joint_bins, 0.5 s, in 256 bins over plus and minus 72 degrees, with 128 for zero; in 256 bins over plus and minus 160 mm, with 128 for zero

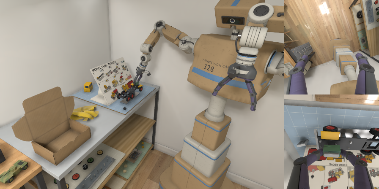R joints 29 111 -69 120 -45 -21 81, 174 -630 121, 12 -31 -94, 93 35 0, 39, tips 0 -28 146, 0 28 146. L joints 135 20 -108 99 -84 41 -106, 364 187 378, 0 0 -100, 0 -100 0, 126, tips 0 75 146, 0 -74 147. Torso joints 609. Base. Camera 1023 381 690, -60 -66 -46, -75 66 3

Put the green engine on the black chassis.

127 126 127 128 128 126 129 49 128 128 128 128 128 128 128 128 128 128 128 128 128 255 128 128 128 128 128 128 128 128 128 128
